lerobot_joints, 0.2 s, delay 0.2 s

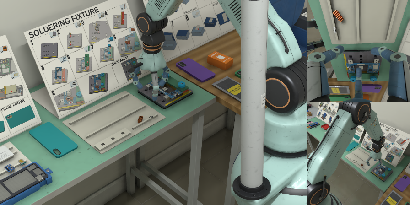R joints -1 33 105 -1 34 34, 472 11 865, 0 0 -100, 85 -53 0, 72, tips 0 -49 147, 36 20 144, -36 20 143. Torso joints 280. Base. Camera -574 972 1841, 59 -55 -59, -68 -74 1
{"j1.pos": -1.4, "j2.pos": 33.5, "j3.pos": 105.4, "j4.pos": -0.5, "j5.pos": 33.8, "j6.pos": 33.5, "grip.pos": 50, "thumb_x.pos": 0.0, "thumb_y.pos": -49.1, "thumb_z.pos": 146.6, "index_x.pos": 35.8, "index_y.pos": 20.4, "index_z.pos": 143.5, "middle_x.pos": -35.7, "middle_y.pos": 20.5, "middle_z.pos": 142.9, "t1.pos": 280.0, "forward.pos": 0.0, "left.pos": 0.0, "turn_left.pos": 0.0}

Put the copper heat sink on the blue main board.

{"j1.pos": -6.2, "j2.pos": 32.3, "j3.pos": 108.9, "j4.pos": -2.1, "j5.pos": 31.3, "j6.pos": 20.5, "grip.pos": 30, "thumb_x.pos": 0.0, "thumb_y.pos": -30.2, "thumb_z.pos": 133.5, "index_x.pos": 24.3, "index_y.pos": 14.1, "index_z.pos": 132.8, "middle_x.pos": -24.2, "middle_y.pos": 13.8, "middle_z.pos": 132.6, "t1.pos": 280.0, "forward.pos": 0.0, "left.pos": 0.0, "turn_left.pos": 0.0}
